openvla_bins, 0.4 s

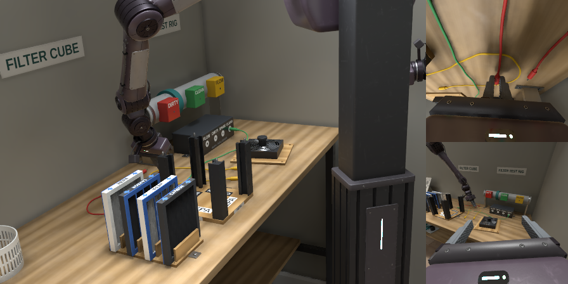R 501 -211 1645, -98 8 20, 14 -49 86, 110. L -153 77 1605, 30 65 69, -88 -9 47, 11. Base. Camera 1425, -8 -94 -33

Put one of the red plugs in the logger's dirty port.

128 128 128 128 128 128 255 150 63 128 127 124 127 0 128 128 128
